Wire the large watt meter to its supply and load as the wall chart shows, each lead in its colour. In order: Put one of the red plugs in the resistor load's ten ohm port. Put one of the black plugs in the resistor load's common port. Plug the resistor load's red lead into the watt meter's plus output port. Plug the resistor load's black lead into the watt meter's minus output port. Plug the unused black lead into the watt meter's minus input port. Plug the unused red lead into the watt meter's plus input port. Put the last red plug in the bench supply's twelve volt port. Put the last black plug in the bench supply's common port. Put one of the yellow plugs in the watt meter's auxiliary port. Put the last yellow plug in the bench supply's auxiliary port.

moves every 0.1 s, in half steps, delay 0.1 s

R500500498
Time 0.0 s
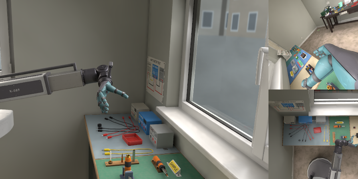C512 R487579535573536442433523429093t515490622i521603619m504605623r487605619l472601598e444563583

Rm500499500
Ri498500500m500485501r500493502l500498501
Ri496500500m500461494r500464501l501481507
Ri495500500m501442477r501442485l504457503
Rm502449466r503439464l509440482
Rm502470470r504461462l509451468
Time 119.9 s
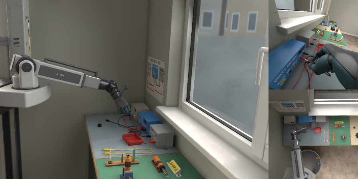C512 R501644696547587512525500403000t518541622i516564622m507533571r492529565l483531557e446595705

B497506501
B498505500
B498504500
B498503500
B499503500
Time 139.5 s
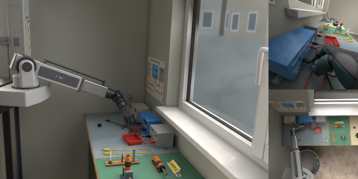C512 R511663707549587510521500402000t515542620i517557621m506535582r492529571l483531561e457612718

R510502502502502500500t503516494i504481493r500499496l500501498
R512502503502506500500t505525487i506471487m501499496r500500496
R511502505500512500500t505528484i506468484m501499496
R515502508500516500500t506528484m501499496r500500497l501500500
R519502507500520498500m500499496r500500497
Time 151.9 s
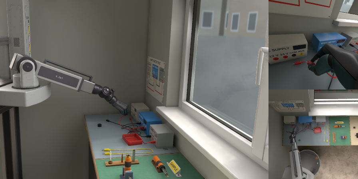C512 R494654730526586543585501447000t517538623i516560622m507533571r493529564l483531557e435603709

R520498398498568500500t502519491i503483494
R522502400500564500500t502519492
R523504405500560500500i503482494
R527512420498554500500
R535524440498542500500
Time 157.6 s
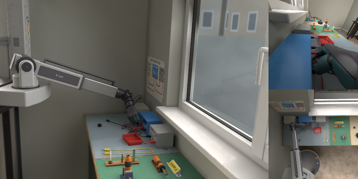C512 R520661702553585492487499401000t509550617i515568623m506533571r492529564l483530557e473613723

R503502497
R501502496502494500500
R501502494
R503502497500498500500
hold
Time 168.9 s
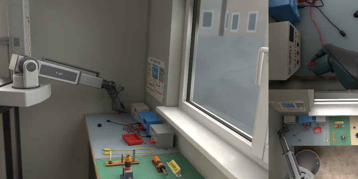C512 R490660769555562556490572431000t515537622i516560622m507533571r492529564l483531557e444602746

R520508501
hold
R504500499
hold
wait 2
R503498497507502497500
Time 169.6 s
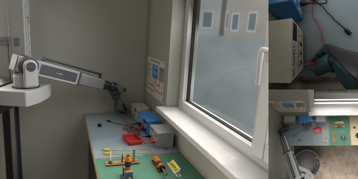C512 R494662770555562556490572431000t515537622i516560622m507533571r492529564l483531557e448604747

R508498494514506495500
R510500492515508495500
R510500494515506497500
R505500495511504498500
hold
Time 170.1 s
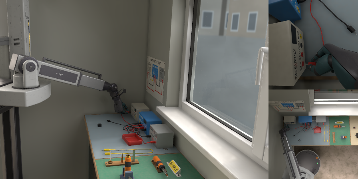C512 R496661769560554559489579440000t515538622i516560622m507533571r492529564l483531557e447605743

hold
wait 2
R504500499
R506502499
R506502499
R504502499
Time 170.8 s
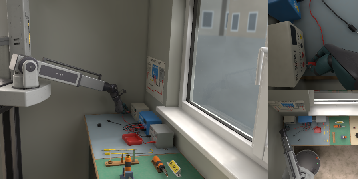C512 R497662769561552560489580441000t515538622i516560622m507533571r492529564l483531557e448606743

R506500499
R508500500
R508500500
R508500500
hold
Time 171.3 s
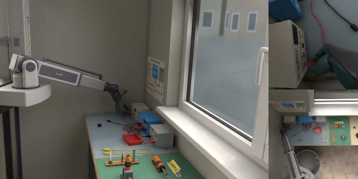C512 R498662769561552560489580441000t515538622i516560622m507533571r492529564l483531557e449606743

hold
hold
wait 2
R506500499
R508500500
R510500502500500502500t502512496
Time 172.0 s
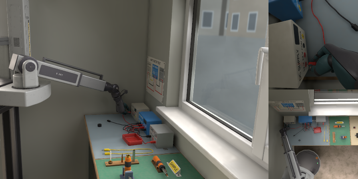C512 R499662769561552560489580441000t514538622i516561622m507533571r492529564l483531557e450606743

R510500502t503513496i502488497
Rt503515495i502486496m500500499
Rt504516494i502484495
Rt505517493i503482495
Rt505519492i503480494
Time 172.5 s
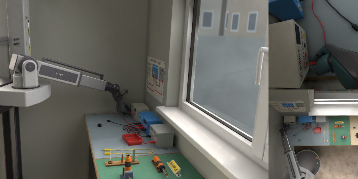C512 R499662770560553560488580441000t512540622i516561622m507533571r492529564l483531557e451606744

Rt506523489i504475491
R506500501500502500500t509537476i507461479m500500502r499501500l501500502
R507500504t513547464i511451467m500500501
R507498504501502502500t513546463i511450466r499500499l501500501
R507498504t514545464m500500499r500500498
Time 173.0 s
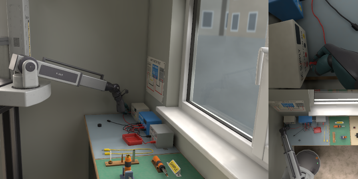C512 R500662770561554559487580441000t510544620i516562622m507533571r492529565l483531558e452606744

R509500504499502504500t514542467i512447464
R509498504498504508500i512446463
R513498507498506508500t515539469
R515498508498506508500
R515500508498506508500
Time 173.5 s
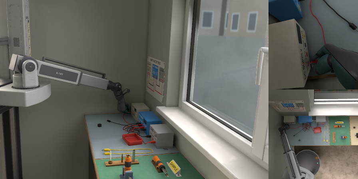C512 R501661771560558556480578441000t507547618i517564622m506533570r492529565l483531557e455604746

R515498508t518536472i512445461l501500500
R517498508t519535473
R516498510502500500500t520534474i513444461
R514498510t517536472i511445465
R514498510
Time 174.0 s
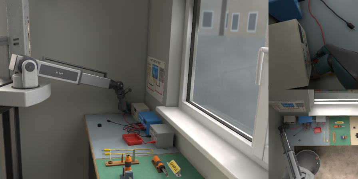C512 R502661771559560554476577441000t507549617i517566623m506533570r492529564l483531557e458603748

R512498509
R512498509
R513502507t516534473i512443463
R513504505
R511504507
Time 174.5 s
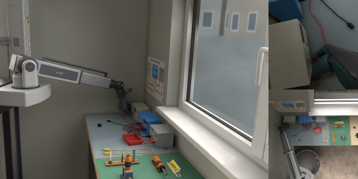C512 R503660771559561554475576440000t507551616i517567623m506533570r492529564l483531557e459602749

R509502506
R505504505
R501504502
hold
R503504503500498498500
hold
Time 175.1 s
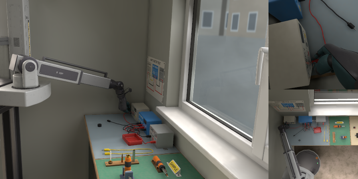C512 R503660771559560554476577441000t507550616i517566623m506533570r492529564l483531557e458603749

hold
Rt508520488i504467488r500500499l501500500
Rt499500500i500501500r500500501l501500500
Rt500499500r499500500l500500501
Rr499500500l500500501
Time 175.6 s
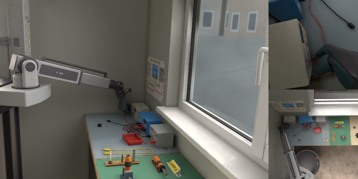C512 R503661771559560554476577440000t506548617i517566623m506533570r493529564l483531557e458603748

R503502503t501501499i500501500r500500499l500501500
Rt500501499l501500500
Rt500497499i500504500
hold
hold
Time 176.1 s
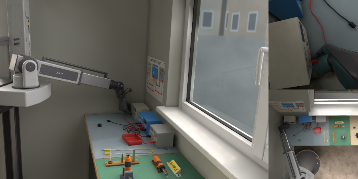C512 R503661772559560554477577440000t507546617i517570623m506533570r493529564l483531557e458603749

Rt503492503i499502500m500501507r500500504l500500506
Rt506487505m500502509r499501509l500500505
Rt506486505m500502509l499501509
Rt507485504i499499500r499501506
Rt507484504i499498500m500501503r500501504l500501506
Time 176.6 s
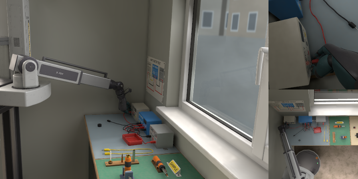C512 R503661772559560554477577440000t509540618i516574623m507534578r492529572l483531562e458603749

Rt508483504i499497500m500501503l500501502
R503500497501498496500t509482505i500497500r500501501l500501502
R499504494504496493500t510481505i500497500m500500502
R494506490504494491500t510482505i500497500m500500502
R490504489503492488500t510483504i500497500
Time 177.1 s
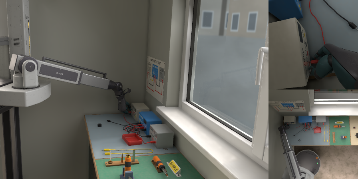C512 R501662771559558556480578441006t511532620i515570623m507536583r492530576l482532568e456604747

R486502489502492490500
R484502490501496494500
R485502492501498496500t501499500
Rt495508499m499501502r500500501l500500501
Rt494510498i500501500m499501503
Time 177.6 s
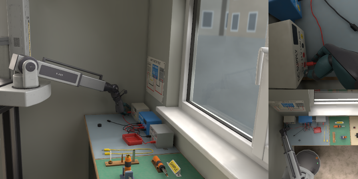C512 R497662769560552560489580441020t521516624i515567623m507535584r492531576l482532568e449607743

Rt496509499m499501503l500500502
Rt498505499m500501503r500500501
hold
hold
R497498497492478500500
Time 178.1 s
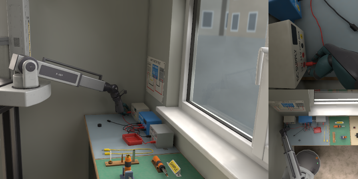C512 R497662769560552560489580441010t515527622i515568623m506536588r492531578l482532570e448607743

R493498496484456500500t500501500i500497500
R493496496480450499500t500504500i500496499m500500499
R495496497480452497500t501507499i501492499m500499498r500500499l501500500
R497498497488470499500t500501500i500499500m500500499r500501500l501500501
Rt500502500
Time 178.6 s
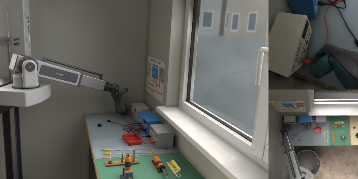C512 R494662769536562570515570430003t515532622i516562622m506536587r492531578l482532570e450605740

Rt500503501i500499500
Rt500504500i501496499
Rt500505500
Rt499505500i500497500
Rt500506498i499500500r500499499
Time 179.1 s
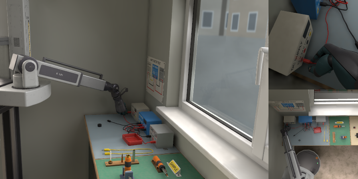C512 R494662769535562570516570430000t515536622i516561622m506536587r492532578l482532571e450605740

Rt502516493i502487497m501498496r500499496l501500497
Rt504529485i505472489l501499496
Rm500498496r500499496l502499496
Rt503524489i504477491m500498496r500499496l502499496
R502500500t502521491i503480492m500498496r500499496l502499496
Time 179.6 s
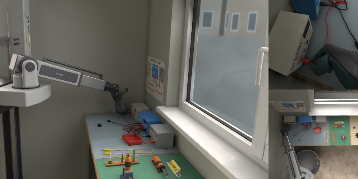C512 R494662769535562570516570430000t516542620i517557621m506536584r492531575l483531566e450605740

R506500501t502519493i503483494m500498496r500499496l501499496
R510500500t501516494i502485495m500498496r500499496l501499496
R512498503500504502500t500513495i499487496m500498496r500499496
R512498503499506506500t501511496i500489497r500499496l500500498
R512498503499506504500t502509497i501491498m501499496r500499496
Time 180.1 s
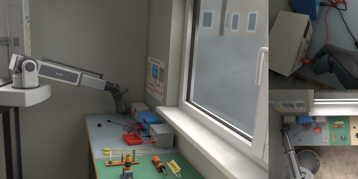C512 R495662769535564569513569429000t514542621i517559622m506535582r492529569l484529560e451605740

R510500502500504502500t503511496i502489497r499500496l500501499
R510498502499504504500t504521490i504479492m501499496
R511498505500508508500t506531483i506469486m500499496l500501500
R515498506500512510500t506531482m500499496r500500497l500501500
R521498507497514512500i506469485m500499496
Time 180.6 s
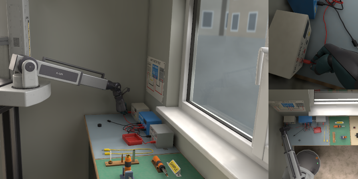C512 R495662770535567565503569428000t512543621i516558621m506537581r492529566l483530558e455603744

R525498508497514512500r500500497l501501499
R525498508498512510500m501499496
R517498506m501499496l501500500
R517498508
R515500506
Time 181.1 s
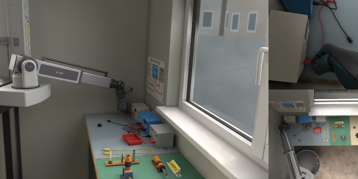C512 R497662770535572560491567426000t511545620i516560622m506537579r492529564l483531557e460601747

R515502506
R516504504
R516504502
R516504500
hold
R516502502
R516500504
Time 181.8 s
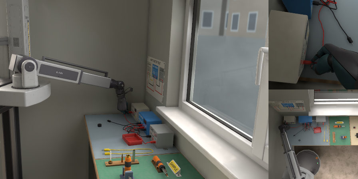C512 R497662770535571561491567426000t510545620i516559622m507537578r492529564l483531557e460602747

R512500503504492491500
R508502500505486487500
R508502500502490490500
Rm500499497
hold
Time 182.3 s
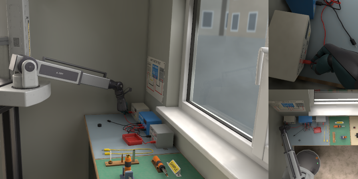C512 R497662770535569564500568427000t511545620i516559622m507537578r492529564l483531557e457602745

hold
Rt508525486i506471487m500499499r500500499l500500502
Rt506510495i503484495m500499504r500500503l501499504
Rt504492500i500501500m500499508r499502510l500500509
Rt504485502i499506501m500500507r499501508l499502512
Rt504484502i499507501
R506500501t503487502i499506501m500501505r500501503
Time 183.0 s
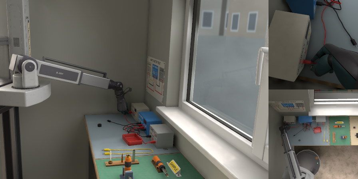C512 R497662770535568564500568427000t513538621i516562622m507536582r491530573l482531564e457602745

Rt501496500i500502500m500500504r500501503l501501503
Rt500501500r500501503
Ri500499500
Ri500499500
hold
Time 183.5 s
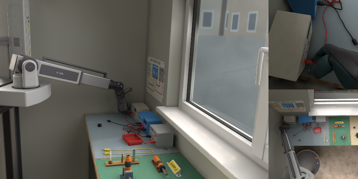C512 R498662770535568564500568427007t516529622i515566623m506536587r491531578l482532570e457602745

Rl500500501
hold
R499500496501496496500
R496498491502490490500
R495498488503486486500
R494498490505486487500
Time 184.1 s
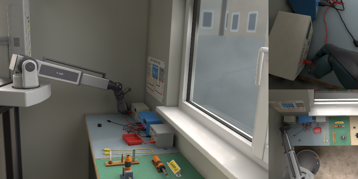C512 R497662769535566567508569428007t515529622i515566623m506536587r491531578l481532571e455603743

R496496493504490491500
R497498495
hold
R500500500500500500500
hold
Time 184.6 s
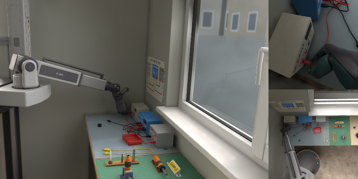C512 R496661769535562570516570430007t515529622i515566623m506536587r491531578l481532571e452604739

hold
hold
R495484488t500497500i500503500
R487468478498496500500
R477458466494484499500
R475456459491472496500
